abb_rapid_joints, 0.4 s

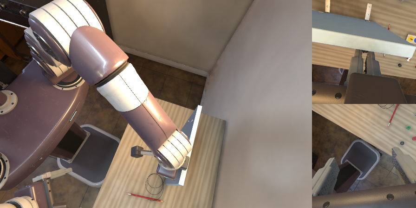R joints 4 -8 11 139 39 37 100, 307 -119 349, 15 38 -91, 72 -68 -16, 94. L joints -16 36 0 91 -4 45 26, 527 69 310, 14 2 -99, 12 -99 0, 9. Torso joints 807. Camera 476 -18 882, -13 40 -91, 90 43 6
T_ROB_R: MoveAbsJ [3.7,-8.4,10.6,139.4,39.2,37.4,100.0], vmax, fine, tool0;
T_ROB_R: g_MoveTo 94.0;
T_ROB_L: MoveAbsJ [-15.9,36.0,-0.2,91.3,-4.4,45.4,25.9], vmax, fine, tool0;
T_ROB_L: g_MoveTo 9.0;
Set_torso [807.2];

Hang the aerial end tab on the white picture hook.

T_ROB_R: MoveAbsJ [3.6,-8.4,10.6,139.4,39.2,37.4,100.1], vmax, fine, tool0;
T_ROB_L: MoveAbsJ [-13.8,31.8,1.2,96.4,-5.0,42.0,24.4], vmax, fine, tool0;
T_ROB_L: g_MoveTo 0.0;
